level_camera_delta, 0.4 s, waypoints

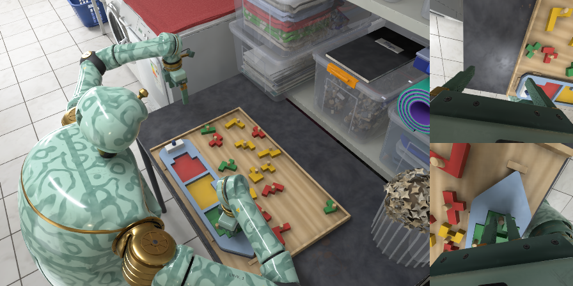R -5 961 513, 0 100 0, -47 0 -89, 20. L -200 844 1035, 0 100 0, 51 0 -86, 110. Base. Camera 1014, -5 74 67, 100 7 0

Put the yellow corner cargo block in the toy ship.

R501492499500500500505 L500500500 B500500500
